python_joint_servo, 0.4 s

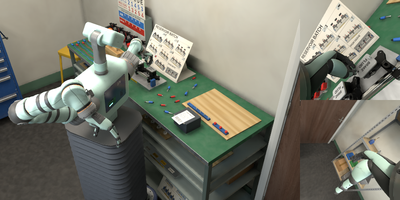R joints 44 126 -10 98 150 -95 42, 353 -433 504, 0 0 -100, 100 0 0, 81, tips 13 -10 103, 18 89 104, 3 90 105. L joints -32 10 95 126 85 -118 34, -73 612 134, -8 2 -100, -38 -92 1, 2, tips 12 -32 105, 20 -48 105, 5 -47 105. Torso joints 310. Base. Camera 901 -1059 1284, -40 69 -60, 88 48 -4
right.servo_j([0.767, 2.202, -0.181, 1.710, 2.614, -1.650, 0.726])
right.gripper.move(0.081)
right.move_thumb(0.013, -0.010, 0.103)
right.move_index(0.018, 0.089, 0.104)
right.move_middle(0.003, 0.090, 0.105)
left.servo_j([-0.558, 0.169, 1.659, 2.205, 1.482, -2.059, 0.587])
left.gripper.move(0.002)
left.move_thumb(0.012, -0.032, 0.105)
left.move_index(0.020, -0.048, 0.105)
left.move_middle(0.005, -0.047, 0.105)
torso.move(0.310)
base.move(0.000, 0.000, 0.000)

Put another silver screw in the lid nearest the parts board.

left.servo_j([-0.546, 0.158, 1.656, 2.201, 1.461, -2.046, 0.565])
left.gripper.move(0.000)
left.move_thumb(0.013, -0.035, 0.104)
left.move_index(0.020, -0.046, 0.105)
left.move_middle(0.005, -0.046, 0.105)
